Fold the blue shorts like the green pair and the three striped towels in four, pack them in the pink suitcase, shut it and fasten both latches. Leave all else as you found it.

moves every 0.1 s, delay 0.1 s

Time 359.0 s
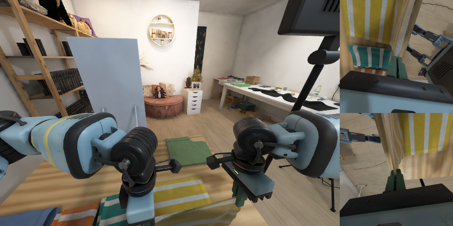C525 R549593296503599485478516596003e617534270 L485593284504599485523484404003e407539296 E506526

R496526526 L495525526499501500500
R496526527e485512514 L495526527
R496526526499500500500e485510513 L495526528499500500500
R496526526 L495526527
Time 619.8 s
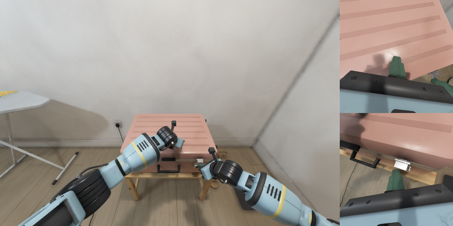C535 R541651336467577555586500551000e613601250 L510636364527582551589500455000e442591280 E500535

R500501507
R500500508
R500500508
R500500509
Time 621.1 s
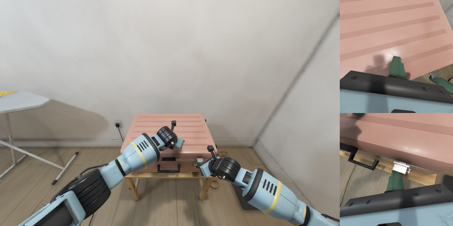C535 R541652339468578554586500551000e611601252 L510636364527581552589500455000e442591281 E500535

hold
hold
R501495506497501498500 L499510498
R501495506493503496500
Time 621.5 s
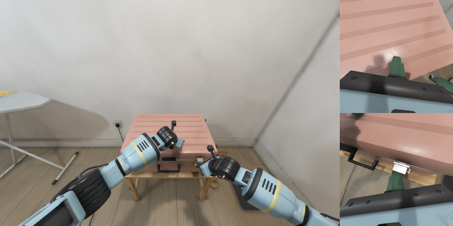C535 R541652339468578553586500551000e610601254 L510636364527581552589500455000e442591280 E500535

R502495506492504495500 L499511497
R502494505492504495500e492493518
R502494505491504494500 L499512496
R502493506492505495500
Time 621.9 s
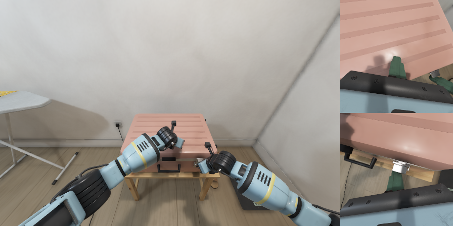C535 R542652339477588542588500547000e607598260 L510636364527581553589500455000e442591280 E500535

R501493507496503497500
R501493509
hold
R501493510 L499512495
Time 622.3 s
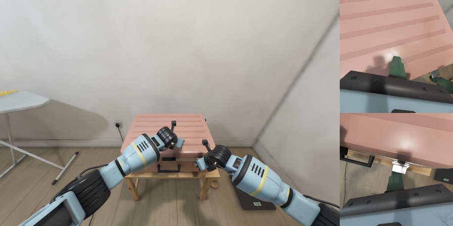C535 R542652338482592536590500544000e605598262 L510636364527581553589500455000e442591280 E500535

L499512495
hold
hold
hold
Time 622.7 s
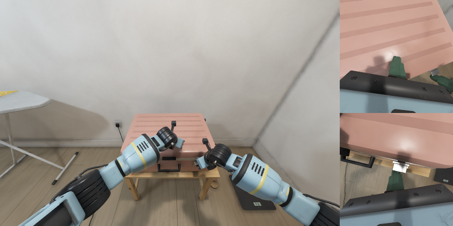C535 R542651340482591537590500544000e605597263 L510636364527580553589500455000e442591280 E500535

hold
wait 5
R500498500 L499509497
R500499496 L499505498
R500498491 L498500498
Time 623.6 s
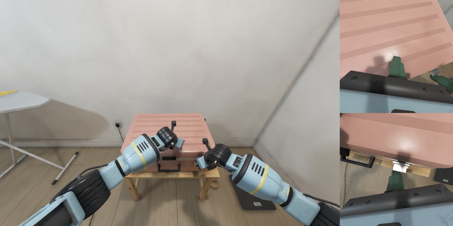C535 R542651339482591537590500544000e605597262 L510636364527581553589500455000e442591280 E500535

R500498487 L496494497
R500496485 L489484493
R500494484 L481476488
R500493484 L472473481
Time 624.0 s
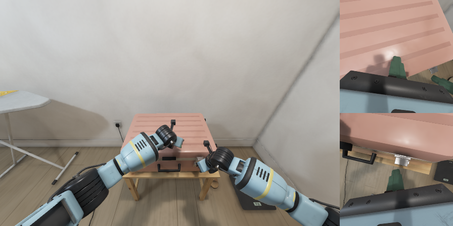C535 R542649334482591538590500544000e609598258 L507631362526582551589500455000e435591280 E500535

R500493486 L470474478
R500495491 L479484485
hold
L500501499
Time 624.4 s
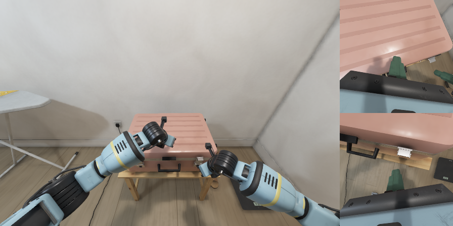C535 R542646329482591538590499544000e611597257 L497622355526582551589500454000e425591278 E500535

hold
R500499500500500500540 L497500498500500500540
R503492497500500500540 L485498491500499500540
R507484495500500501540 L471497482499499500540
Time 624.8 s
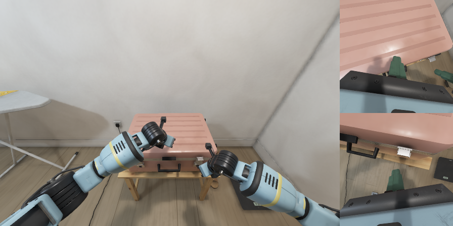C535 R542647329482591538590499544000e611597257 L497622354526582551589500454000e424592278 E500535

R509479494501500501540 L464496477499499500540
R509479494501500500540 L463497476499499501540
R509480494501500500540 L464497476499499501540
R509480494501500500540 L464497477499499500540
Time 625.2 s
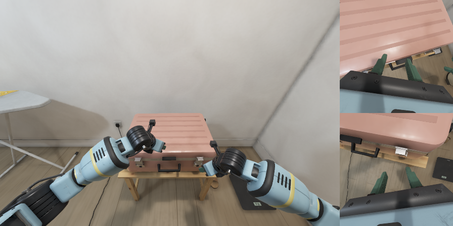C535 R546639327481590539590500544058e616594255 L483621345525583551590500456058e410593272 E500535

R508480494500500501538 L463497476498499500538
R509480494501500501500 L463496477
R508480494 L464497477499499501500
R509480494 L464497477499499501500
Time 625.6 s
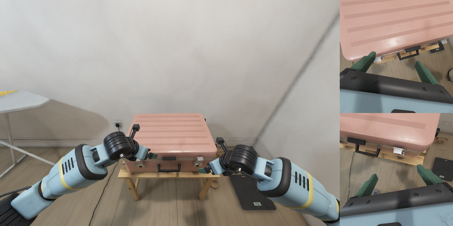C535 R549630324480589540590500544110e621590253 L468619335524583550590499457110e395593263 E500535

R509480494 L464497476498499501500
R509480494501500500500 L463496476
R509480494 L463496477499499500500
R508482494501500501500 L467497479499499500500
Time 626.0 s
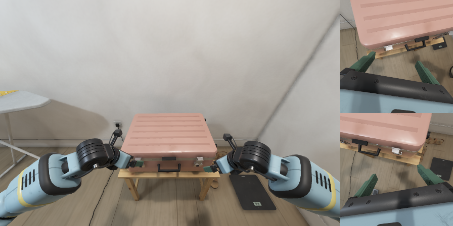C535 R553621322480589541590500544110e625586252 L452617324522584549591500458110e381589252 E500535

R505488497 L479499486
R502496499500500500500
hold
hold
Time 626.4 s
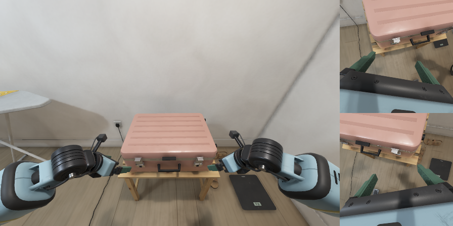C535 R556616320479588542590500544110e627583251 L443616318522585548591500459110e373584243 E500535

hold
hold
R499500500 L500499500
hold
hold
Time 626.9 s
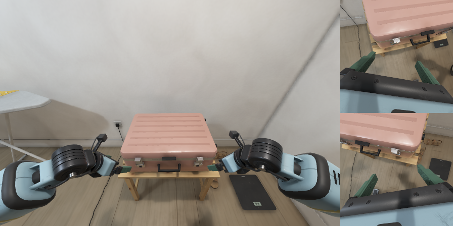C535 R556616320480588542590500544110e627583251 L443616318522585548591500459110e373584244 E500535

hold
hold
hold
hold
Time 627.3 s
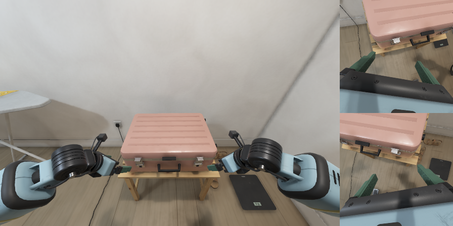C535 R555616320480588542590500544110e627583251 L443616318522585548591500459110e373584244 E500535

hold
hold
hold
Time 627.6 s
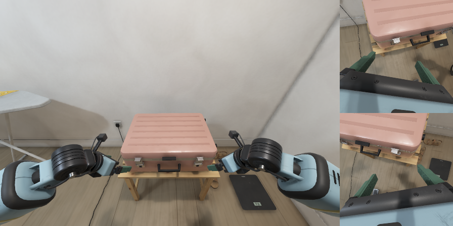C535 R555616320480588542590500544110e627583251 L443616318522585548591500459110e373584244 E500535

hold
hold
hold
hold
hold
hold
hold
hold
hold
hold
R500499500
done
